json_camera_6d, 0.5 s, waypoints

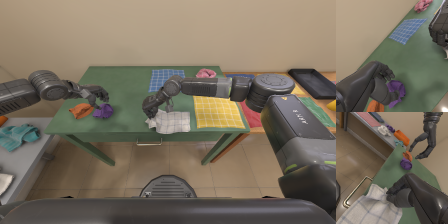R -87 20 614, -4 60 80, -100 -2 -3, 0, tips 17 42 125, 23 53 126, 4 49 126, -12 47 121, -27 49 110. L -320 -41 572, 0 60 80, -28 77 -58, 35, tips 15 -22 124, 21 -72 125, 4 -72 125, -13 -73 122, -27 -75 109. Base. Head 0 52. Camera 1415, 0 -60 -80
{"right": {"position": [-0.087, 0.020, 0.614], "rotation": [0.000, 0.797, -0.605, -0.999, -0.021, -0.029], "gripper": 0.000, "thumb": [0.017, 0.042, 0.125], "index": [0.023, 0.053, 0.126], "middle": [0.004, 0.049, 0.126], "ring": [-0.012, 0.047, 0.121], "little": [-0.027, 0.049, 0.110]}, "left": {"position": [-0.320, -0.041, 0.572], "rotation": [0.961, 0.223, -0.166, -0.278, 0.768, -0.576], "gripper": 0.035, "thumb": [0.015, -0.022, 0.124], "index": [0.021, -0.072, 0.125], "middle": [0.004, -0.072, 0.125], "ring": [-0.013, -0.073, 0.122], "little": [-0.027, -0.075, 0.109]}, "base": [0.000, 0.000, 0.000], "head": [-0.001, 0.907]}

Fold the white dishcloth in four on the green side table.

{"right": {"position": [-0.108, 0.037, 0.637], "rotation": [0.001, 0.797, -0.604, -1.000, 0.000, -0.001], "gripper": 0.000, "thumb": [0.019, 0.074, 0.109], "index": [0.019, 0.032, 0.118], "middle": [0.004, 0.040, 0.121], "ring": [-0.012, 0.047, 0.121], "little": [-0.027, 0.049, 0.110]}, "left": {"position": [-0.320, -0.041, 0.572], "rotation": [0.961, 0.223, -0.166, -0.278, 0.768, -0.576], "gripper": 0.036, "thumb": [0.015, -0.021, 0.124], "index": [0.021, -0.073, 0.125], "middle": [0.004, -0.072, 0.125], "ring": [-0.013, -0.073, 0.122], "little": [-0.027, -0.075, 0.109]}, "base": [0.000, 0.000, 0.000], "head": [-0.001, 0.907]}
